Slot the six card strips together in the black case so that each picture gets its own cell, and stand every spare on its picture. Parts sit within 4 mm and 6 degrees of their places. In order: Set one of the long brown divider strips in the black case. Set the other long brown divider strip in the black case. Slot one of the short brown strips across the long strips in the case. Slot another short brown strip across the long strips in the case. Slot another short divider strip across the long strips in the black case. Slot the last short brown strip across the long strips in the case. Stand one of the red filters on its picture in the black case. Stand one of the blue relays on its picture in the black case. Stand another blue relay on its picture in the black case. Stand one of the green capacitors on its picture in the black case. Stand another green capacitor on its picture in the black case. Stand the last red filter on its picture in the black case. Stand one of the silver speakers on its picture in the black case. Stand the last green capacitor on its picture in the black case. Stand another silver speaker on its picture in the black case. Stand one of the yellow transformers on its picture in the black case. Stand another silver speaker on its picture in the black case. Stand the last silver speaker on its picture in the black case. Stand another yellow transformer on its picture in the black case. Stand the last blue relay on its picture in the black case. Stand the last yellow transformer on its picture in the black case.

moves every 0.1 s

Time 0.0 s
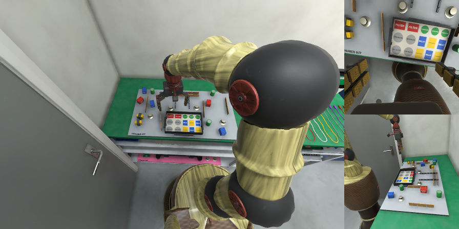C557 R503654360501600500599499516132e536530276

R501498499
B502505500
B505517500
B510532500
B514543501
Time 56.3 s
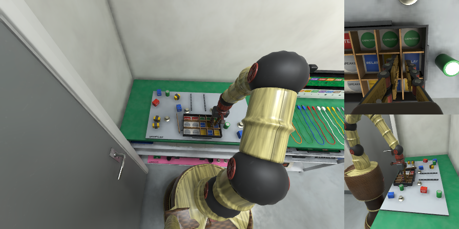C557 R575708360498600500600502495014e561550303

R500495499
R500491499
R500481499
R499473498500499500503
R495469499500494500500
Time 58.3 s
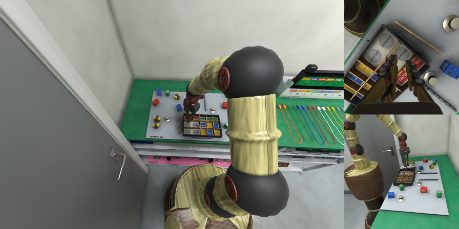C557 R529693363501600498429502570017e540543296

R469505501500452501500
R470506501501453501500
R473507500500457501500
R478506500500464501500
R486503500500477501500
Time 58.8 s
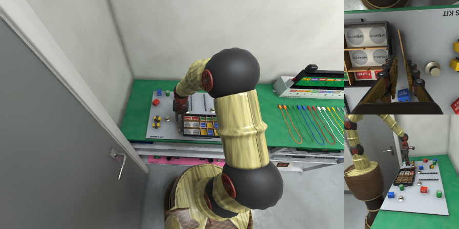C557 R515697364501600499400501501017e533546299

R494501499500488501500
R499499499
hold
hold
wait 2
R502499499
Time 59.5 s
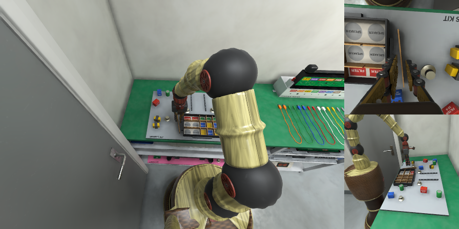C557 R513698364501600499400501495017e532547300

R503499499
hold
hold
hold
R501504499500499500500
R501512499
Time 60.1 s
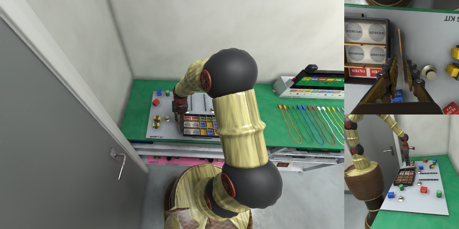C557 R514699364501600499400501494017e532547300

R501521499500498500500
R501524500
R501517499
R501506499501500500483
R501501499
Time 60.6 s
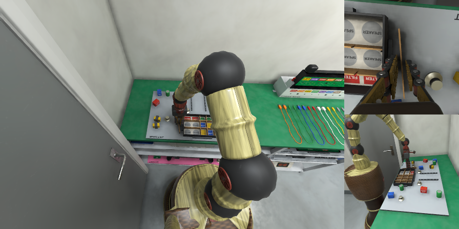C557 R514708363501600499400501493017e530552305

R501500499
hold
R501499500
hold
hold
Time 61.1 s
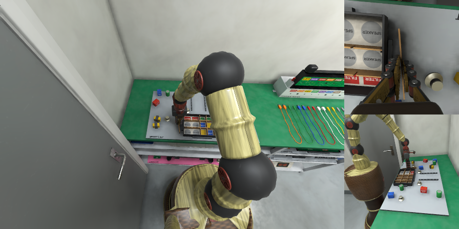C557 R514709363501600499400501493002e530552306

hold
hold
R501495499
R501490499
R501480499
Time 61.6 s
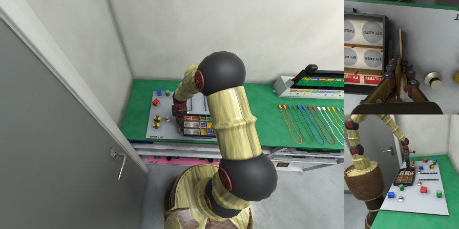C557 R514707363501600499400501493002e531551305

R501471499
R502467499500502500500
R502469498500505500500
R505479499500515500500
R508489499500527500500
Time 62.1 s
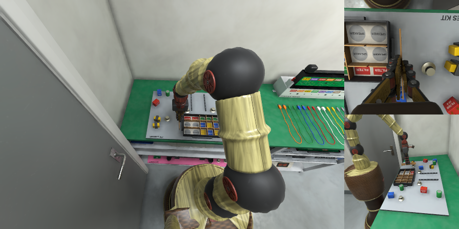C557 R515693364501600500400501503002e533544297

R511496500500538501500
R513498499500545500500
R514499498500548500500
R514499498501549499500
R514499498501550499500
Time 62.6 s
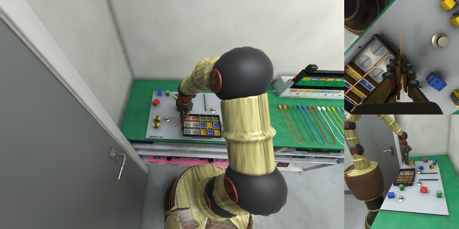C557 R521693363501600500433501575002e536543295

R513498498501550499500
R513498499500550499500
R514498499500550499500
R514499499500550499500
R514499498500550499500
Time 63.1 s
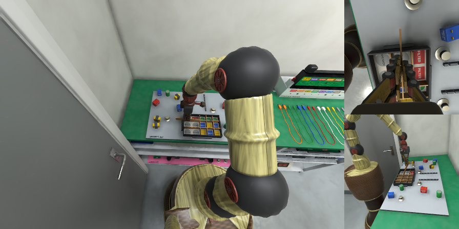C557 R527692363503600499520501598002e538543295

R514499498500550500500
R514498498500550500500
R514498498499549499500
R513499499499549499500
R512503499500547500500
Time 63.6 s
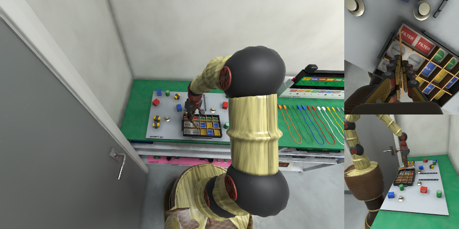C557 R534692362502600496590500544002e541543296

R512506498500542500500
R509509498500531500500
R505510499500519500500
R503508499500509500500
R502504499500504500500
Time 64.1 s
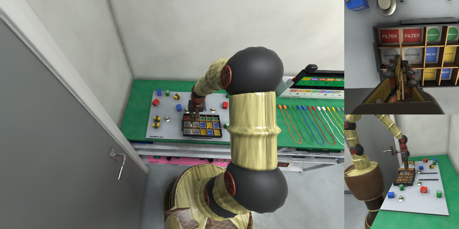C557 R538698362500600496600500495002e543546299

R501500499500501500500
hold
hold
hold
R500501499
R500503499
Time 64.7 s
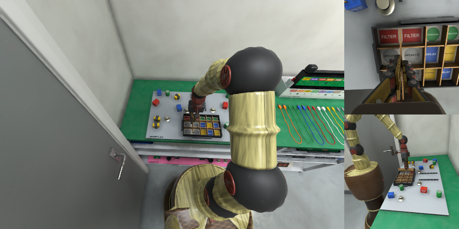C557 R538698362500600495600500495002e543546300

R501504499
R501503500
R501502500
R501501501
R501501500501499500500
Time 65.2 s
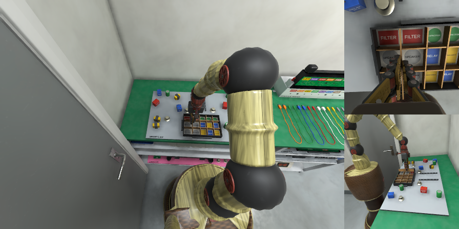C557 R538700362500600495600500495002e543547301

R501501499503499500500
R500502498504500500500
R500503497
R501504498502500500500
R501504499
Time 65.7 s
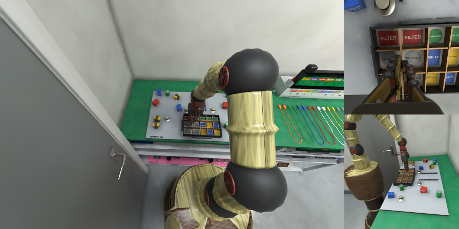C557 R538703362500600500600500495002e543547301

R501504500
R501504499
R501504499
R500504499
R500504499
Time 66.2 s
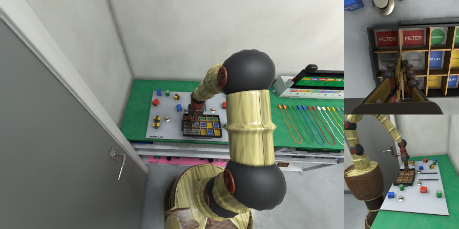C557 R538706362500600500600500495002e542549302

R501505499
R501505499
R501504499
hold
hold
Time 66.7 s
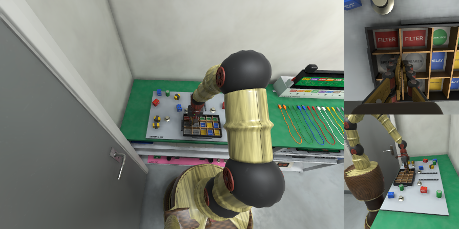C557 R538708362500600500600500495002e542550304

R501499499500500500510
R501499499500500500508
hold
hold
hold
hold
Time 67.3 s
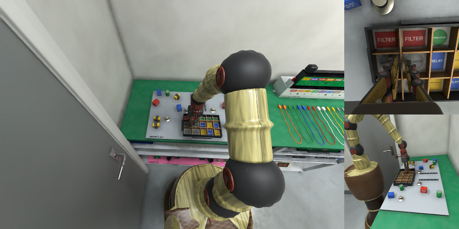C557 R538708362500600500600500495014e542550304

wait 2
R500495499
R500491499500500500540
R500482500500500500540
R498475501500499500540
R489471508500495500540
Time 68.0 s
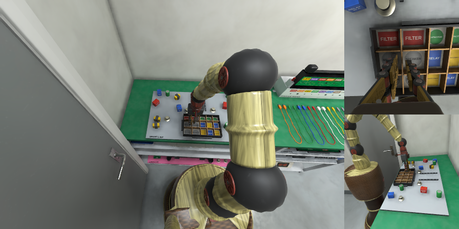C557 R537702362500600500600500496019e542547300

R478473515500491500540
R466481524499487500539
R457490531499483500500
R452496535500481500500
R451498536501481501500
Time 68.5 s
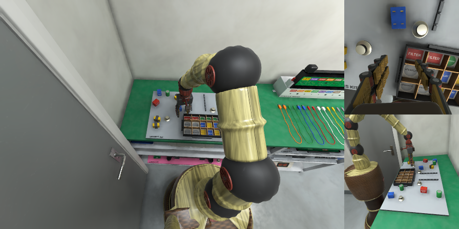C557 R518694376501600499598499521063e534548304

R451498535501481501500
R451498534500480501500
R451500534500480501500
R451502535501481501500
R452505536501481501500
